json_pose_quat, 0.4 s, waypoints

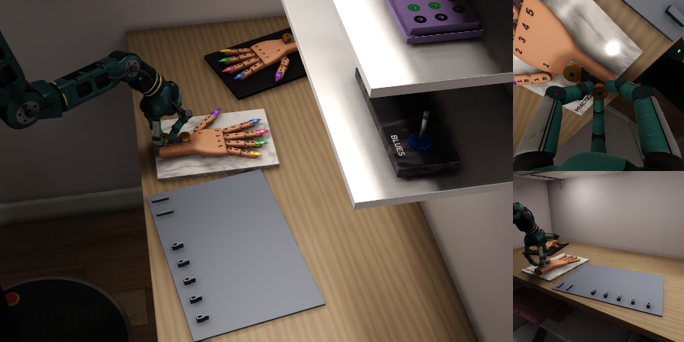R 416 179 66, 1 -1 -100, -99 -15 -1, 20, tips 0 -16 152, 17 10 152, -16 9 152. Base. Camera 400 -1238 1389, 12 69 -72, 99 -17 0
{"arm": {"position": [0.416, 0.179, 0.066], "rotation": [0.001, 0.758, -0.653, 0.010], "gripper": 0.020, "thumb": [0.000, -0.016, 0.152], "index": [0.017, 0.010, 0.152], "middle": [-0.016, 0.009, 0.152]}, "base": [0.000, 0.000, 0.000]}

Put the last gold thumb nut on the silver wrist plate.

{"arm": {"position": [0.415, 0.176, 0.067], "rotation": [0.002, 0.444, -0.896, 0.000], "gripper": 0.005, "thumb": [0.000, -0.005, 0.146], "index": [0.004, 0.005, 0.146], "middle": [-0.001, 0.005, 0.145]}}
